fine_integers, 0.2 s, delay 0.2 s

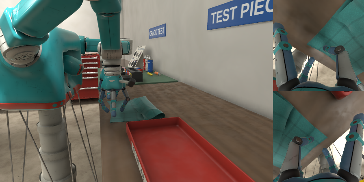R 308 -194 44, 0 -1 -100, -100 -3 0, 36, tips 0 -25 123, 97 0 108, 0 25 123, -92 0 112. L 278 25 43, 0 0 -100, 100 2 0, 37, tips 0 25 123, 96 0 109, 0 -25 123, -96 0 108. Base. Camera 346 -861 267, 6 97 -23, 100 -7 -3
30814,-19422,4442,22434,-21864,34,3643,0,-2496,12294,9668,0,10817,0,2487,12315,-9206,0,11216,27809,2451,4313,22005,22404,-49,3657,0,2497,12305,9600,0,10880,0,-2500,12306,-9622,0,10838,0,0,0

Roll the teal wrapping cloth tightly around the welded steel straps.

30658,-19258,2857,22434,-21853,31,3635,0,-2492,12298,9598,0,10883,0,2456,12306,-9540,0,10906,28281,2677,2738,22006,22407,-57,3675,0,2506,12304,9637,0,10863,0,-2468,12296,-9614,0,10847,-17,0,0
